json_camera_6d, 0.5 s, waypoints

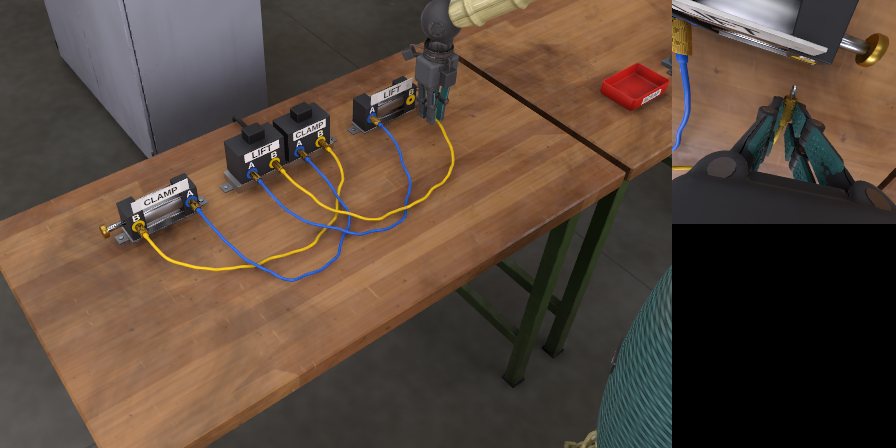R 217 -258 1668, 0 70 71, 81 -42 42, 14. Camera 1069, 1 -69 -72
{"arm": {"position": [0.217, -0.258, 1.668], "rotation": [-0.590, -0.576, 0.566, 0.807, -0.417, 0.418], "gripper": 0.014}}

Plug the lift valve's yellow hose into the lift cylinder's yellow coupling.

{"arm": {"position": [0.202, -0.271, 1.680], "rotation": [-0.590, -0.575, 0.566, 0.807, -0.417, 0.418], "gripper": 0.000}}
